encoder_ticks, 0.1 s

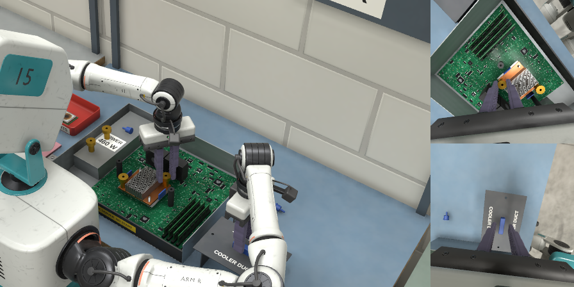R joints 134 71 -116 113 -72 100 -52, 378 -356 81, 0 0 -100, -100 -3 0, 35. L joints 107 -2 -94 71 -73 92 -50, 456 -67 52, 0 0 -100, -84 54 0, 23. Torso joints 216. Base. Camera -529 -819 1265, 64 40 -66, 58 -81 7
3576,2861,723,3332,1232,3183,1458,35,3261,2030,983,2857,1217,3090,1475,23,216,0,0,2048

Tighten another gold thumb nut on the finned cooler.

3576,2861,723,3332,1232,3183,1458,34,3248,2029,1001,2858,1200,3102,1264,0,216,0,0,2048
